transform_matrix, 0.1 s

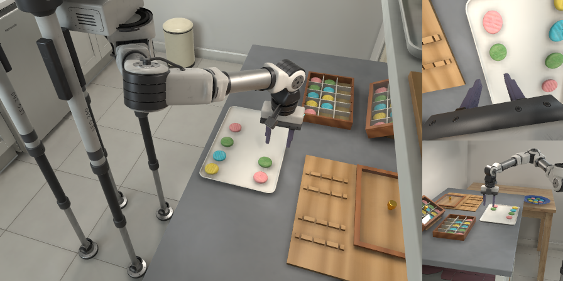R 689 -39 60, 1 0 -100, -100 -1 -1, 49. Base. Camera 738 -783 758, -24 68 -69, 95 31 -2
matrix: 0.008 -1.000 0.007 0.689 -1.000 -0.008 0.003 -0.039 -0.003 -0.007 -1.000 0.060; gripper: 0.049
base: 0.000 0.000 0.000

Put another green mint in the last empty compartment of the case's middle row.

matrix: 0.008 -1.000 0.003 0.671 -1.000 -0.008 0.002 -0.079 -0.002 -0.003 -1.000 0.052
